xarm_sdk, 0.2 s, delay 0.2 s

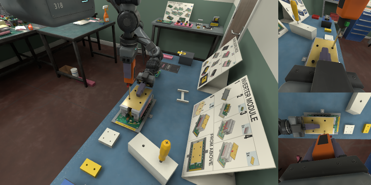R 340 -17 257, 0 -1 -100, 20 -98 1, 46. L 373 24 111, 0 -95 -30, -100 0 -1, 0. Base. Camera 579 -473 584, -29 70 -65, 91 41 4
right.set_servo_cartesian([340.3, -16.6, 257.0, 179.6, 0.1, 11.6])
right.set_gripper_position(419)
left.set_servo_cartesian([373.0, 23.8, 110.9, -178.7, -72.5, -91.3])
left.set_gripper_position(0)
base.move(0.0, 0.0, 0.0)

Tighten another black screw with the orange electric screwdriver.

right.set_servo_cartesian([339.4, -17.1, 254.2, 179.5, 0.1, 11.6])
right.set_gripper_position(330)
left.set_servo_cartesian([371.5, 24.3, 108.0, -179.4, -72.0, -90.6])
left.set_gripper_position(1)
base.move(0.1, 0.1, 0.0)
